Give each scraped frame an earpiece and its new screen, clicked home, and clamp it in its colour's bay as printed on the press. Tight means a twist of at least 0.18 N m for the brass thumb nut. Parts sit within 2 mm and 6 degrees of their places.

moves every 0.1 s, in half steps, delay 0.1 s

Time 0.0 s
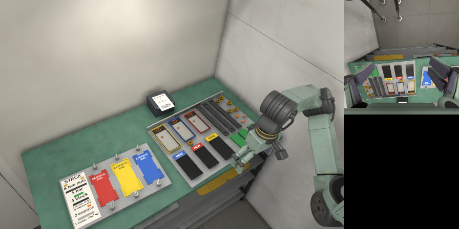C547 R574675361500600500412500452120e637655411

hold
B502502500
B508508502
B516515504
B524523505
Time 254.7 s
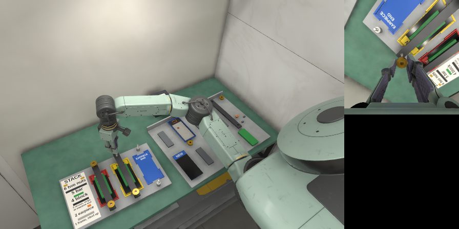C547 R447731409500600500476500403026e535684424

R502532498
R500524498
R502516500
R502512500
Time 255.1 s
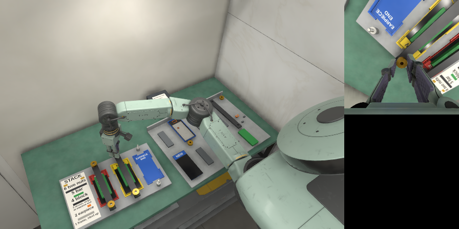C547 R448737409500600500476500403026e536687425

R500510500
R500508500
hold
hold
R500502500500546500500
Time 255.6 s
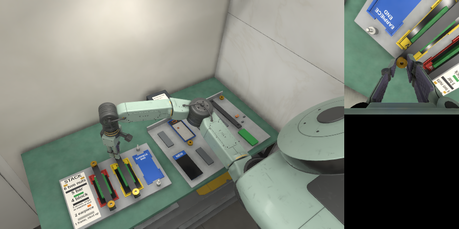C547 R448738409500600500476500403026e536688426

R500502500500592500500
R500502500500614500500
R500502500500614500500
R500502500500614500500
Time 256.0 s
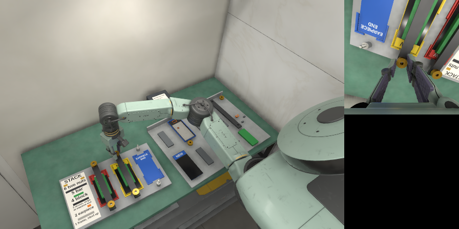C547 R448738409500600500430500428026e537687426

R500502500500616500500
R498502500500618500500
R498502500500616500500
R498502500500616500500
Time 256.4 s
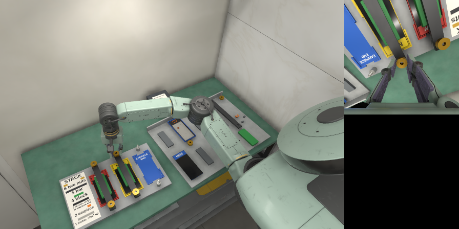C547 R448738409500600500400500503026e537684425

R500502500500616500500
R500502500500616500500
R500502500500614500500
R500502500500616500500
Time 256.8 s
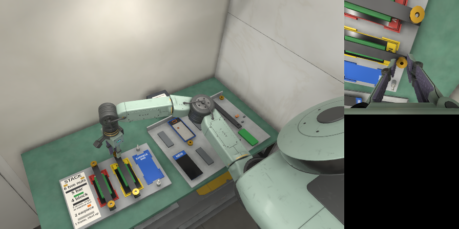C547 R448739409500600500435500576026e537682425

R500502500500616500500
R500502500500616500500
R500502500500614498500
R500502500498616500500
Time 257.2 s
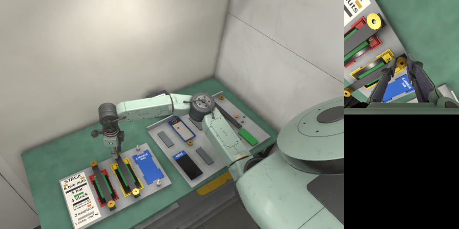C547 R448739409500600500512500599026e537679424

R500502500500616500500
R500502500500614500500
R500502500500614500500e499488496
R500502500500616500500
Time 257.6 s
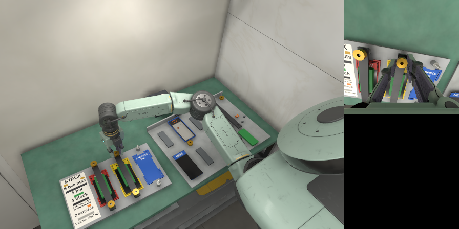C547 R448739409500600500582500558026e537675423

R500502500498616500500
R500502500498614500500
R500502500500614500500
R500502500500614500500
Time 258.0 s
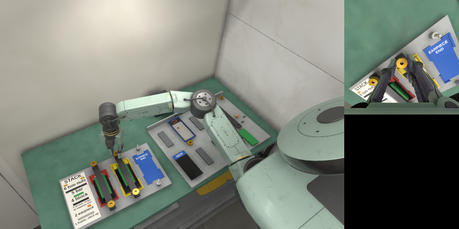C547 R448739409500600500597500478026e538672422

R500502500500606500507
R500502500500570500500
R500502500500522500500
R500500500500460500500
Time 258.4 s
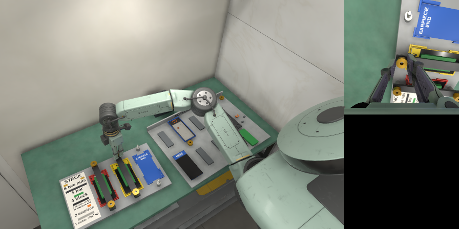C547 R448739409500600500560500420030e538668420

R498500500500412500500
R498500500500388500500
R498500498500384500500
R500500500500386500500
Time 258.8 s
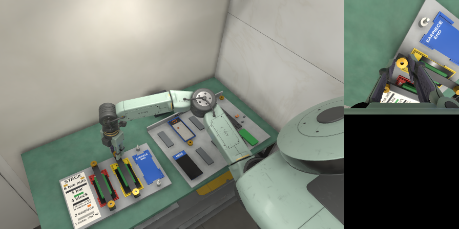C547 R448739409500600500591500459033e537671421

R500502500500388500500
R500502500500384500500
R500500498500382500500
R500500500500384500500
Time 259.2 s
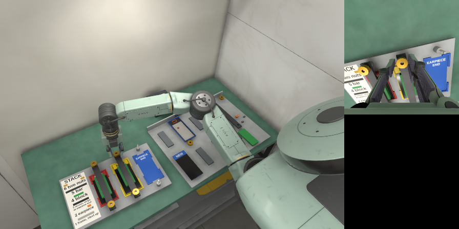C547 R448739409500600500592500539033e537675423

R500500500500386500500
R502502500500386500500
R502500500500384502500
R500500500500386502500
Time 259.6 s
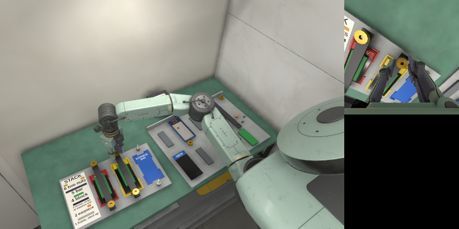C547 R448739409501600500533500595033e537679424

R500500500500384500500
R500502500502386500500
R500502498500386500500
R502500500500384500500
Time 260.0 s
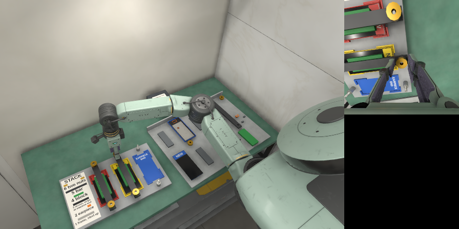C547 R448739409500600500453500588033e537682425

R500500502500384500500
R500500500500386500500
R500500500500386500500
R500500500500382500500
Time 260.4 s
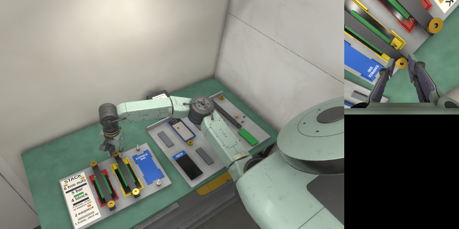C547 R448739409500600500403500525033e537685425

R500500502500384500500
R500500500500386500500
R500502500500386500500
R500502500502384500500
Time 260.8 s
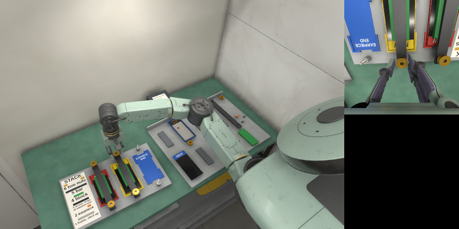C547 R448739409500600500417500445033e537687426

R500500500500392500491
R500500500500430500500
R500500500500470500500
hold
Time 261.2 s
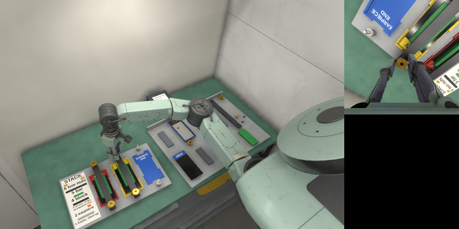C547 R448740409500600500474500404028e537688426

hold
hold
hold
R500500500500546500500
R500500500500592500500
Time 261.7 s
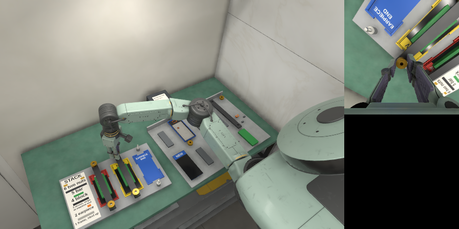C547 R448740409500600500476500403026e537688426

R500500500500614500500
R500500500500614500500
R502500500500616500500
R502500500500614500500
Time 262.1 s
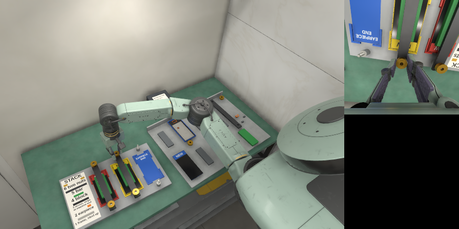C547 R448740409500600500417500444026e537686426

R500500500500616500500
R500500500500616500500e502498500
R500500498500616500500
R500500498500616500500
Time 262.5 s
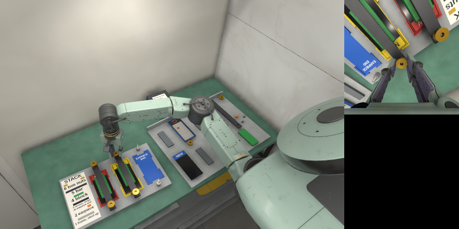C547 R448740409500600500403500523026e537685425

R500500498500614500500
R500500498498616500500
R500500498498614500500
R500500498500614500500
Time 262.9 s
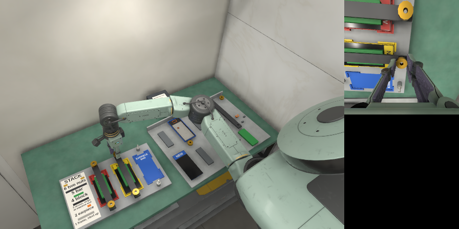C547 R448740409500600500453500588026e537683425

R500500498500614500500
R498500500500616500500
R498500500498614500500
R498500500500616500500
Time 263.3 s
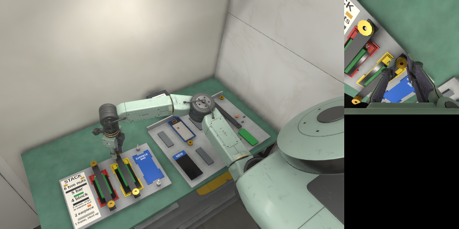C547 R448740409500600500533500594026e537680424

R498500500500616500500
R498500500500616500500
R498500500500614500500
R498500500500616500500
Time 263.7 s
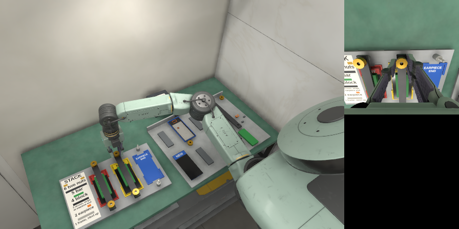C547 R448740409500600500592500539026e537676423

R498500502500614500500
R500500502500616500500
R500500502500616500500
R500500502500608500507
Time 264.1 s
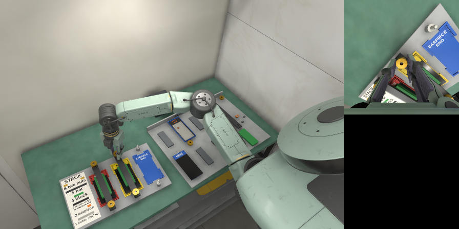C547 R448740409500600500591500458026e537672422

R500500500500570500500
R500500500500520500500
R498500500500460500500
R500500500500412500500
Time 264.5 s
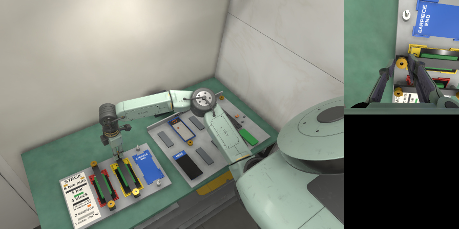C547 R448740409500600500559500419033e537669421

R500500500500390500500
R500500500502386500500
R500500500500386500500
R500500500500382500500
